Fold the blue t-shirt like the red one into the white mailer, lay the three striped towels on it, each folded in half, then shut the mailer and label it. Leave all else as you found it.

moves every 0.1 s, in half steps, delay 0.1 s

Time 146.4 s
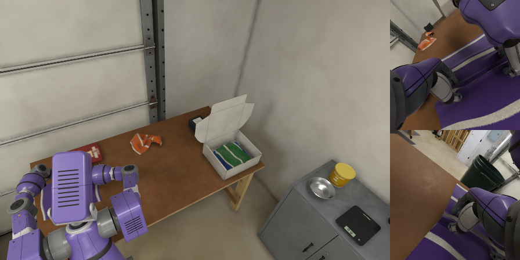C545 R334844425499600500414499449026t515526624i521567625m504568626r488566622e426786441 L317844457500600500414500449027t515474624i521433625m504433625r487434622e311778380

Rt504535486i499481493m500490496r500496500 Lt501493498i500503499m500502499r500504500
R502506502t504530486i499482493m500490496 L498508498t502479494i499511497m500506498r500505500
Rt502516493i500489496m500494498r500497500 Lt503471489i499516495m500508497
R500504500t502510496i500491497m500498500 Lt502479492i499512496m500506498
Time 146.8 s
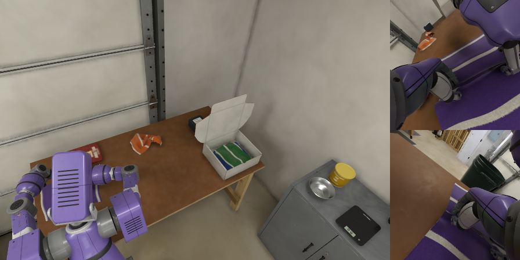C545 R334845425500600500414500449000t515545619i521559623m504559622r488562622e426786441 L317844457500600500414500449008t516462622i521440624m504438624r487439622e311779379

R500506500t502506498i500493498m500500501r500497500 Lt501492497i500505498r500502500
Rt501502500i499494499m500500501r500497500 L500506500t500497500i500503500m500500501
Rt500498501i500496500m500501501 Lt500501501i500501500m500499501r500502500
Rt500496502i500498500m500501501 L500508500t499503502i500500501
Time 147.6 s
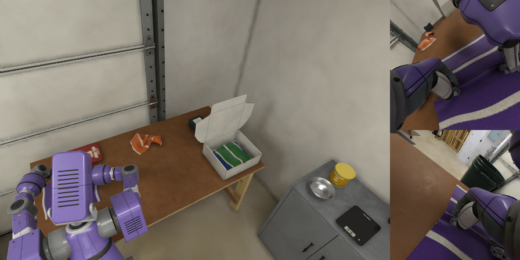C545 R334844425499600500414499449003t515540622i521557624m504560624r488557622e426786441 L317844457501600500414501449003t516460623i521443624m504442624r487444622e312779380

Rt504525487i499485494m500492497r500499500 Lt503476488i499514494m500507497
R502508500t505529483i499481492m501491496r500498500 Lt504470484i499517493m500508497
Rt505529483i499480491 Lt504470483i499518492m501508496
Rt505528484 Lr500501500
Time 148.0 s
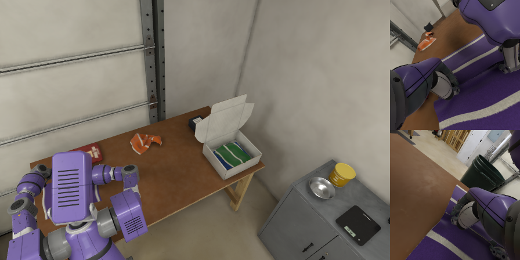C545 R334844425499600500414499449000t515545621i525555624m504557623r488556622e426786441 L317844457501600500414501449000t515458622i520443624m504445623r487445622e312779380

R502508500i495482492m500492497r500499500 Lt505470483i501520492m501508497r500502500
Ri502480491r500499500
Rt509527485m501490496r500498500
Rt508528485 L498508500t506469482m500509496r500501500
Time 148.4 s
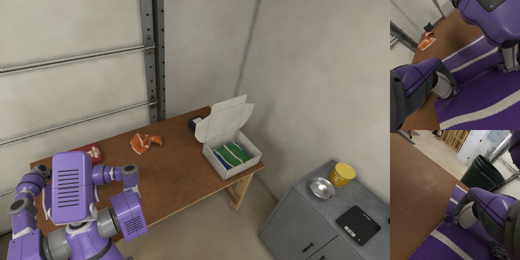C545 R334844425499600500414499449000t512545620i520556624m504558624r488554622e426786441 L317844457501600500414501449000t514458622i516443624m504445624r487446622e312779380

Rm500489495
Rt508528484 Lt506468482i503521491
Ri499479490
Lr500501500
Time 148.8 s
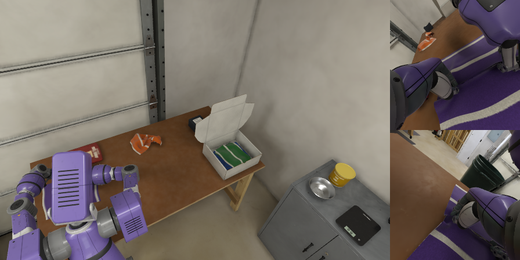C545 R334844425499600500414499449000t512546621i521556624m503557624r488553622e426786441 L317844457500600500414501449000t516457622i520443624m503446624r487447622e311779380

Rr500499500 Lm501509496
Lt504469482
R502506498 L498506498
R502494498 L498494498r500501500
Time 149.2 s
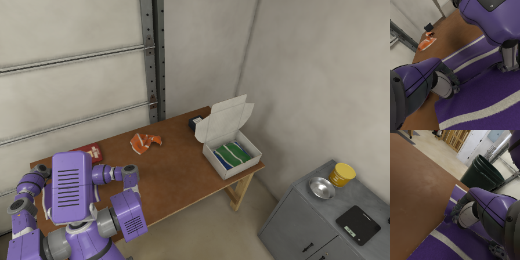C545 R334844425499600500414499449000t512546621i521556624m503557624r487553622e426786441 L317844457500600500414501449000t517456622i523443625m503446624r487448622e312779380

R502478498500500496500 L498478496i496522490
R498454496 L498456494500502502500t504469482m501510495
R498440492 L498440490
R498434490 L498434488500500500500
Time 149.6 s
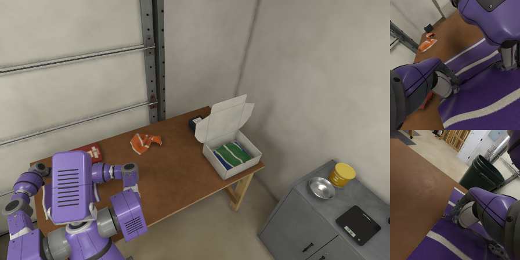C545 R334836424501600500414501449000t512546621i521556624m503557624r487553622e426782443 L316836456499600500413499450000t517455622i524443625m503446624r487449622e306775376

R500436488 L499436486t504469482r500501500
R498434488 L499436486
R499434486e498464510 L499436486e475464481
R499436484498500500500e496462510 L499436486
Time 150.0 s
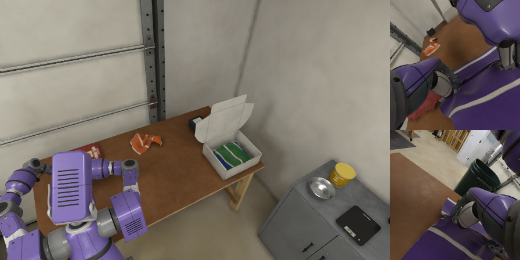C545 R334823421501600500414501449000t512546621i521556624m503557624r487552622e426776445 L316823453499600500414499450000t517455622i524443625m502446624r487450622e300769371

R499436486 L499436486
R499438486 L499438486i495523489
R499436484 L499436484
R499440478 L501440480
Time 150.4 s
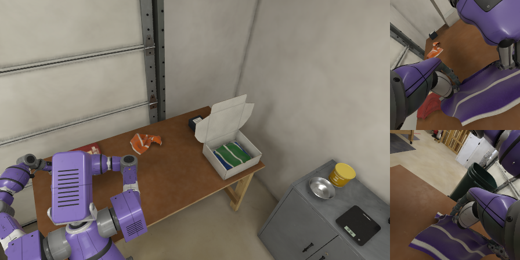C545 R333809418501600500414500449000t512546621i521556624m503557624r487552622e425769446 L316809450499600500414500450000t516455622i523443625m502446624r487450622e296763368

R501442474 L501442474
R501444468 L501444468
R504450462 L502448462e477472467
R504452456 L504452458
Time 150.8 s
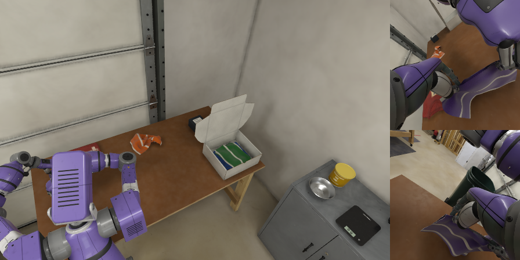C545 R334798412501600500414500449000t512546621i521556624m503557624r487552622e423763446 L316798443499600500414500450000t516455622i523443625m502446624r487450622e291758362

R504452454 L504452456
R504454454e484464497 L504454456
R504454456 L504454456
R503462464 L503462464
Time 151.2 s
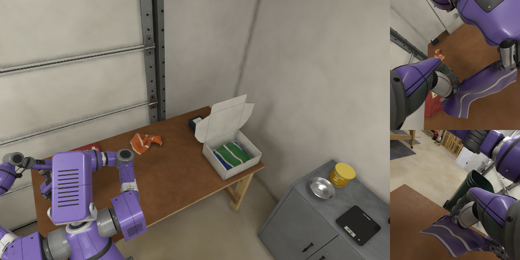C545 R335788403501600500414501449000t512546621i521556624m503557624r487552622e420756446 L317788434499600500414500450000t516455622i523443625m502446624r487450622e287753353

R503474474 L501474474
R502486488 L500486488
hold
R500500500
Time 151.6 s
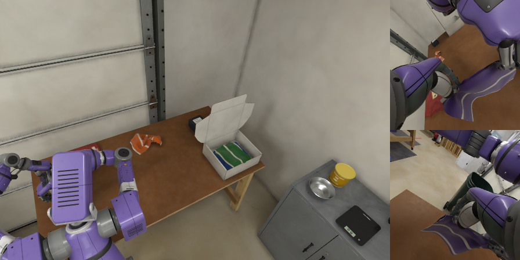C545 R335784399501600500414500449000t512546621i521556624m503557624r487553622e418754445 L317784431500600500414500450000t516455622i523443625m502446624r487450622e286752351

hold
hold
hold
hold
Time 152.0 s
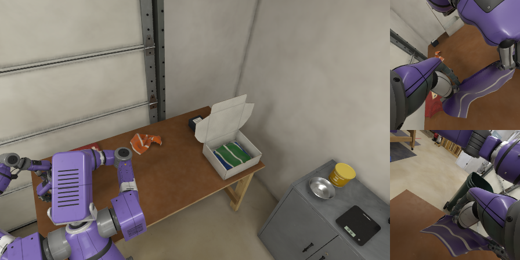C545 R335784399501600500414500449000t512546621i521556624m503557624r487553622e418754445 L317784431500600500414500450000t516455622i523443625m502446624r487450622e286752351

hold
hold
hold
B500499500
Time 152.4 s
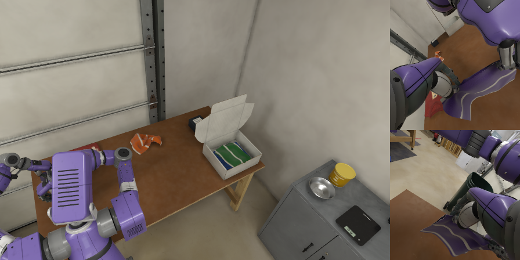C545 R335784399501600500414500449000t512546621i521556624m503557624r487553622e418754445 L317784431500600500414500450000t516455622i523443625m502446624r487450622e286752351

B499497500
B499494500
L502500500 B498492500
B498490500
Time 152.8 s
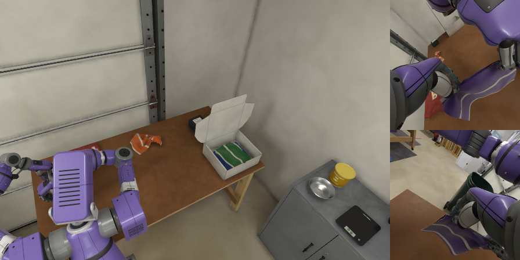C545 R337784400501600500414500449000t512546621i521556624m503557624r487553622e420754446 L319784431500600500414500450000t516455622i523443625m502446624r487450622e288752352

B497488500
B497487500
B497485500
B496482500
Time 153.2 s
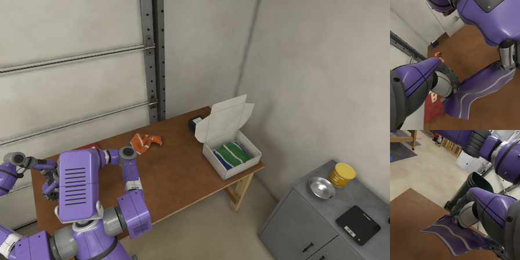C545 R342784402501600500414501449000t512546621i521556624m503557624r487553622e426754448 L324784433500600500414500450000t516455622i523443625m502446624r487450622e293752353

B496480500
B495479500
B495477500
B494476500
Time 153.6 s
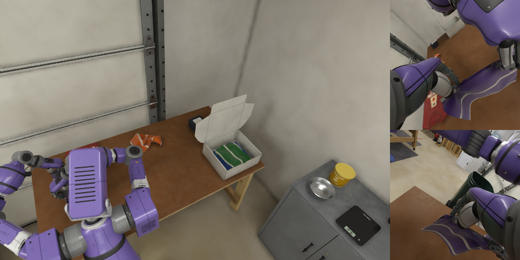C545 R351784404501600500414500449000t512546621i521556624m503557624r487553622e434754451 L333784436500600500414500450000t516455622i523443625m502446624r487450622e302752356

B494474500
B494472500
B494470500
B493469500
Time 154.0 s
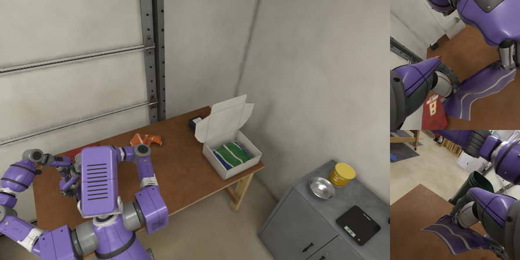C545 R362784408501600500414500449000t512546621i521556624m503557624r487553622e445754454 L344784440500600500414500450000t516455622i523443625m502446624r487450622e313752360

B492468499
B492466499
B492465500
B492464500
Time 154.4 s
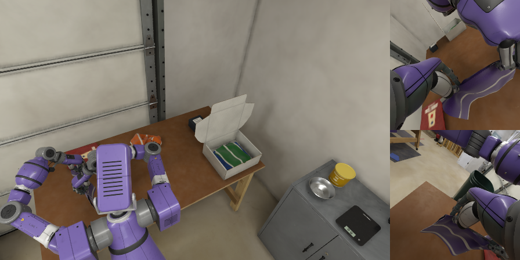C545 R376784412501600500414500450000t512546621i521556624m503557624r487553622e459754459 L358784444500600500413500450000t516455622i523443625m502446624r487450622e327752364

B492463500
B492462500
B491461500
B491459500
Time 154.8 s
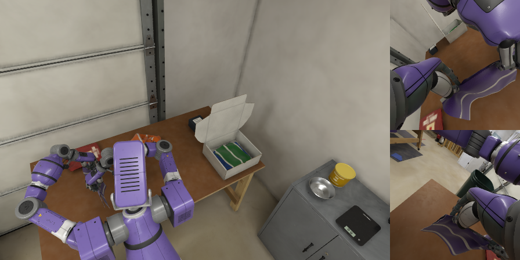C545 R391784418501600500414501450000t512546621i521556624m503557624r487553622e475754464 L373784449500600500413500450000t516455622i523443625m502446624r487450622e342752369

B491459500
B491460500
B490458500
B490458500
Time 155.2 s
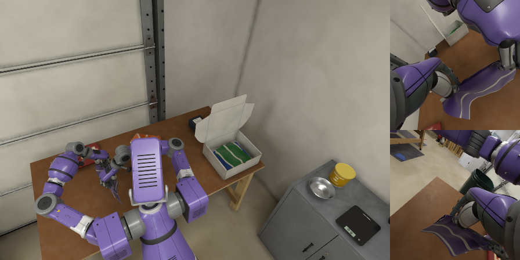C545 R408784423501600500414501450000t512546621i521556624m503557624r487552622e491754469 L390784454500600500413500450000t516455622i523443625m502446624r487450622e359752375

B490457500
B491457499
B491456499
B491457500
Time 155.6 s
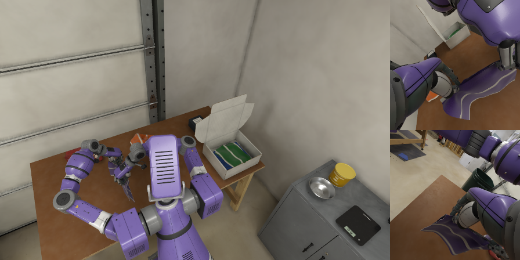C545 R425784429501600500414500450000t512546621i521556624m503557624r487553622e509754475 L408784460500600500413500450000t516455622i523443625m502446624r487450622e376752380

B490457500
B490457500
B490458500
B491458500
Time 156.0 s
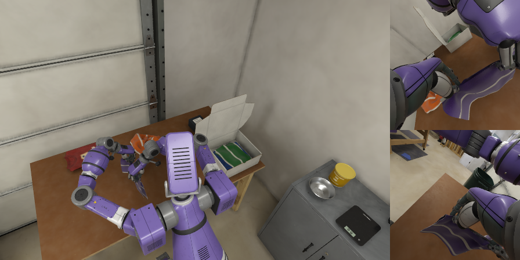C545 R443784434501600500414500450000t512546621i521556624m503557624r487553622e526754480 L425784466500600500413500450000t516455622i523443625m502446624r487450622e394752386

B491459500
B491459500
B491461500
B491462500
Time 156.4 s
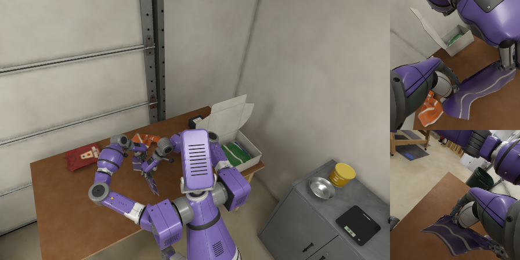C545 R459784440501600499414500450000t512546621i521556624m503557624r487552622e542754485 L442784471500600500413500450000t516455622i523443625m502446624r487450622e410752391

B491462500
B492463500
B492464499
B492466499
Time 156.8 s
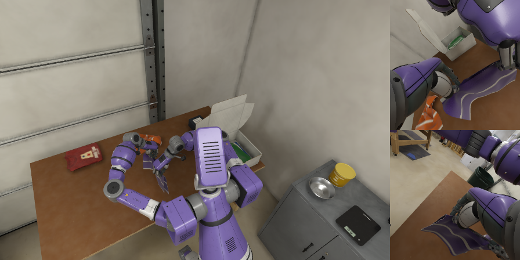C545 R474784444501600500414500450000t512546621i521556624m503557624r487552622e558754490 L457784476500600500413500450000t516455622i523443625m502446624r487450622e425752396

B493467500
B493468500
B493470500
B493471500
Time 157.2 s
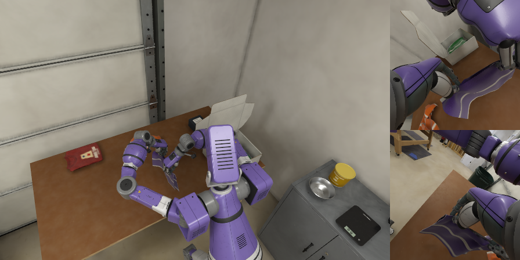C545 R487784449501600499414500450000t512546621i521556624m503557624r487553622e571754494 L470785480500600500413500450000t516455622i523443625m502446624r487450622e438752400

B494473500
B495474500
B495476500
B495477500
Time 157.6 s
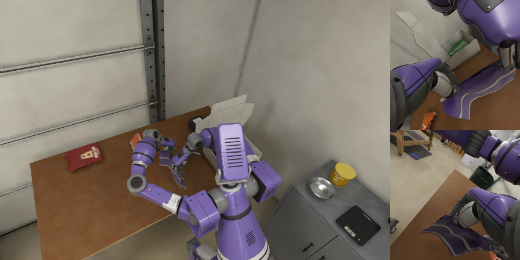C545 R498784452501600500414500450000t512546621i521556624m503557624r487553622e581754498 L480784484500600500413500450000t516455622i523443625m502446624r487450622e449752404

B495479500
B496482500
B496484500
B497486500
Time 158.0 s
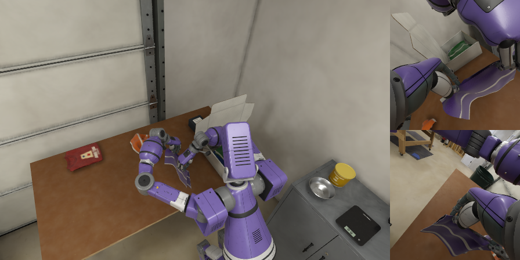C545 R506784454501600500414500450000t512546621i521556624m503557624r487552622e589754500 L488784486500600500413500450000t516455622i523443625m502446624r487450622e457752406

B497487500
B498489500
B498491500
B499494500
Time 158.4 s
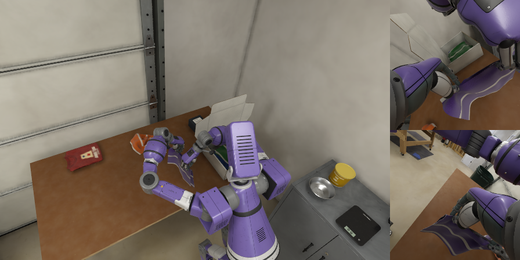C545 R510784456501600499414500450000t512546621i521556624m503557624r487552622e594754502 L493784488500600500413500450000t516455622i523443625m502446624r487450622e461752408

B499496500
hold
B500497500
B500494500
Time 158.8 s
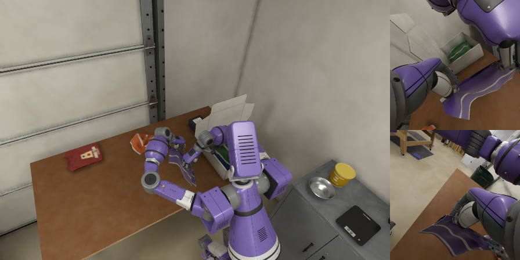C545 R511784456501600500414500450000t512546621i521556624m503557624r487552622e595754502 L494784488500600500413500450000t516455622i523443625m502446624r487450622e462752408

B500487500
B500481500
B500475500
B500471499
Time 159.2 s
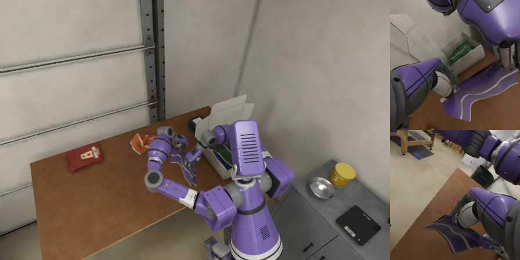C545 R517784460501600500414501450000t512546621i521556624m503557624r487552622e601754506 L500784491500600500413500450000t516455622i523443625m502446624r487450622e468752412

B500467499
B500464500
B500463500
B500463500
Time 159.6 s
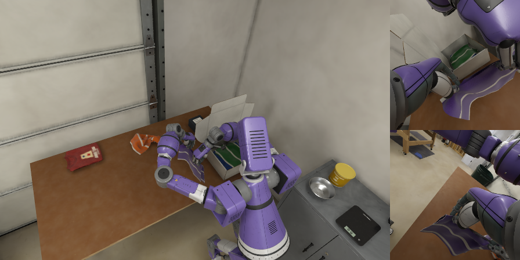C545 R530784467501600500413500450000t512546621i521556624m503557624r487552622e614754513 L513784499500600500413500450000t516455622i523443625m502446624r487450622e481752419

B500464500
B500467500
B500470500
B500475500
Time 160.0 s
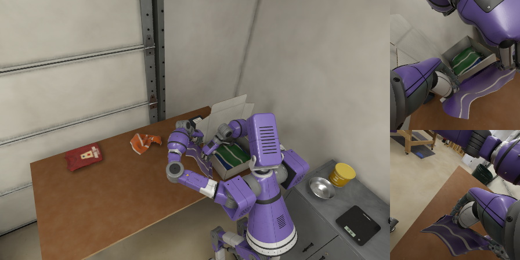C545 R542784475501600499413500450000t512546621i521556624m503557624r487552622e626754520 L525784506500600500413499450000t516455622i523443625m502446624r487450622e493752426

B500480500
B500486500
B500492500
hold
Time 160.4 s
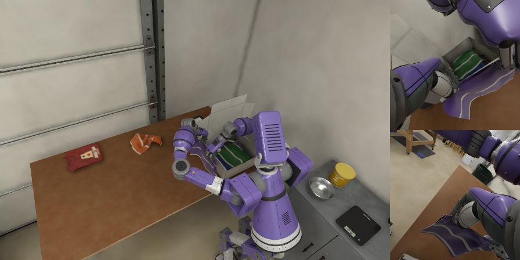C545 R548784478501600499413500450000t512546621i521556624m503557624r487552622e631754523 L530784509500600500413499450000t516455622i523443625m502446624r487450622e499752430

hold
hold
hold
hold
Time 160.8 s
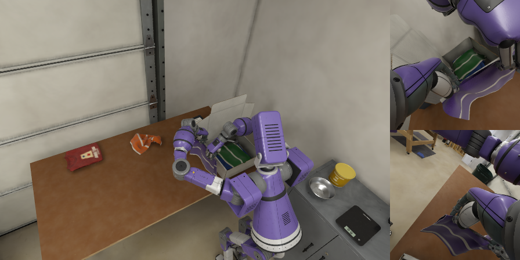C545 R547784478501600500413500450000t512546621i521556624m503557624r487552622e631754523 L530784509500600500413500450000t516455622i523443625m502446624r487450622e498752429

hold
hold
hold
Rm502489495
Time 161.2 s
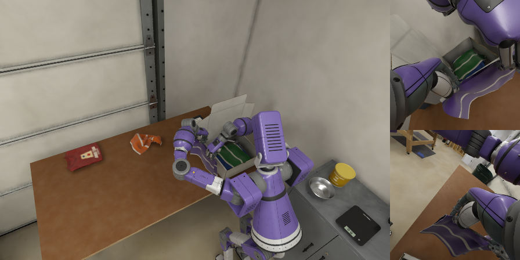C545 R547784478501600500413500450000t512546621i521556624m503557624r487552622e631754523 L530784509500600500413500450000t516455622i523443625m502446624r487450622e499752430

hold
hold
hold
hold
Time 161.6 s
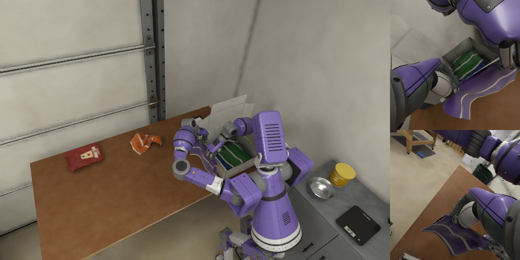C545 R548784478501600500413500450000t513546621i522556624m504557625r487552622e631754523 L530784509500600500413500450000t516455622i523443625m502446624r487450622e499752430

hold
hold
hold
hold
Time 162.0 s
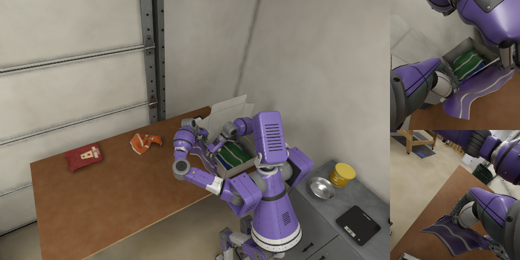C545 R548784478501600500413500450000t513546621i522556624m504557625r487552622e631754523 L530784509500600500413500450000t516455622i523443625m502446624r487450622e499752430

hold
hold
hold
hold
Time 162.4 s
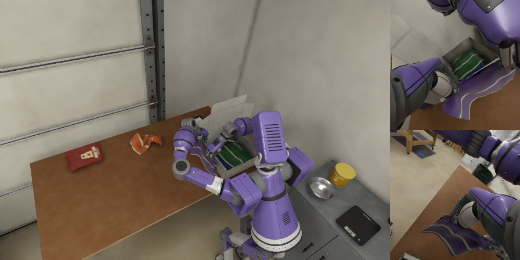C545 R548784478501600500413500450000t513546621i522556624m504557625r487552622e631754523 L530784509500600500413500450000t516455622i523443625m502446624r487450622e499752430

hold
hold
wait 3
R508500504 L508500504
R516502511 L516502511
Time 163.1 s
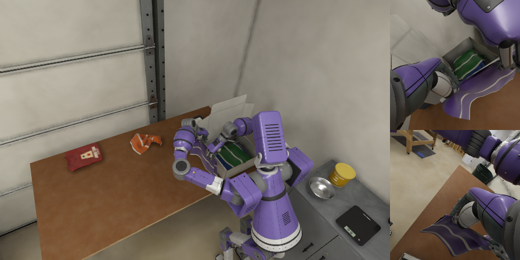C545 R548784478501600500413500450000t513546621i522556624m504557625r487553622e632754524 L530784509500600500413500450000t516455622i523443625m502446624r487450622e499752430

R525504517 L525504519
R533504523 L533504523
R537504526 L537504526
R537504524 L537504524
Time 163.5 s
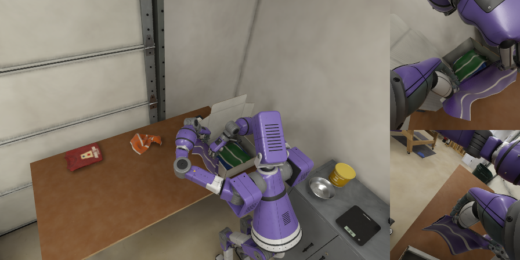C545 R553785482501600500413500450000t513546621i522556624m504557625r487552622e639756525 L536785513500600500413500450000t516455622i523443625m502446624r487450622e501752435

R535504521 L535504523
R535504523500500500500 L535504523
R535504525 L535504525e515494525
R537504526 L537504526
